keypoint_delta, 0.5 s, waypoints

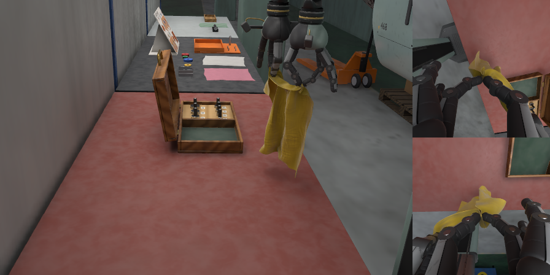R 193 286 1153, 0 100 -1, -8 1 100, 0, tips 0 -10 145, 23 77 145, 0 8 146, -23 78 145. L 258 289 1053, 0 100 -1, -95 0 31, 0, tips 0 12 143, 23 -77 145, 0 -5 144, -23 -77 145. Base. Camera 611, 1 40 92, 100 -2 0

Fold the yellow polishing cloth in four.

R502500499500499496499500505t500525486i500500500m500466478r500500500 L502500500t500481490i500499500m500528483r500499500 B500500500
